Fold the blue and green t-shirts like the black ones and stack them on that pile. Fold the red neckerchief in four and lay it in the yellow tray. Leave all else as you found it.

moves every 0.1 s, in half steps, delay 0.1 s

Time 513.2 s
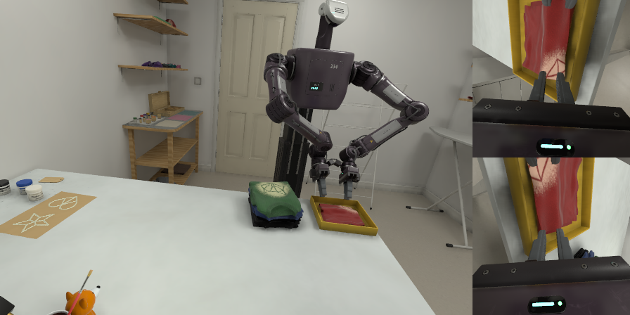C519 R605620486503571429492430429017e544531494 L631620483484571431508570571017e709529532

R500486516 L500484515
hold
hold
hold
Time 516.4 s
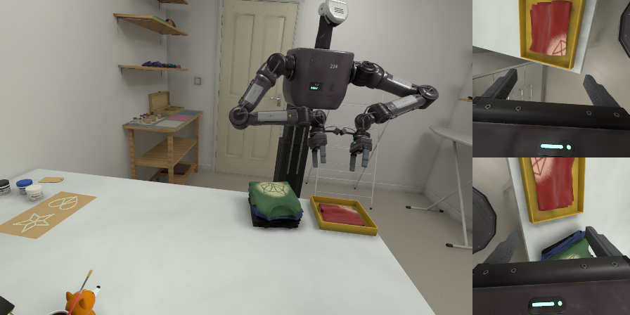C519 R597588498505587450491451413110e507551536 L640587493486586451510550586110e725510545

R487472503504500499500 L515474500507500498500
R491482502502500499500 L510484503
L502494501
Le498494491
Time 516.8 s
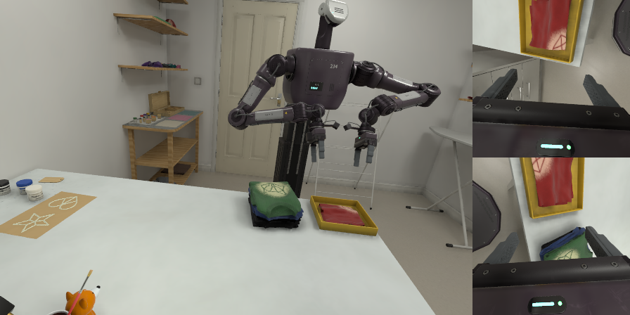C519 R595584499506588453490453412110e507553543 L643584493486588454510547587110e726508544

hold
L498498501
hold
hold
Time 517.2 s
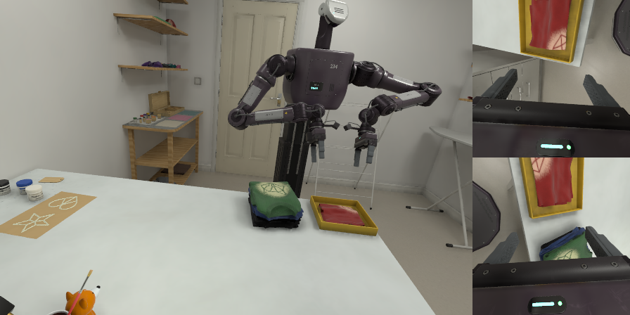C519 R595584498506588452490453412110e507553543 L643584493486588454510547588110e725507544

hold
hold
hold
hold
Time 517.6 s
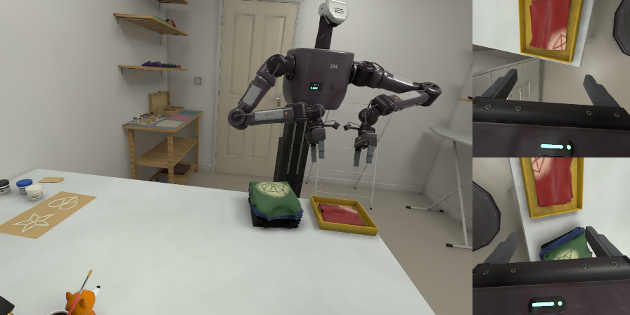C519 R595584498506588452490453412110e507553543 L643584493486588454510547587110e725507543

hold
hold
hold
hold
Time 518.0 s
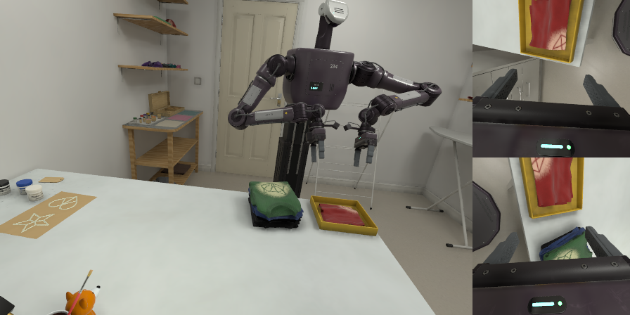C519 R595584498506588452490453412110e507553543 L643584493486588454510547587110e725507543

done
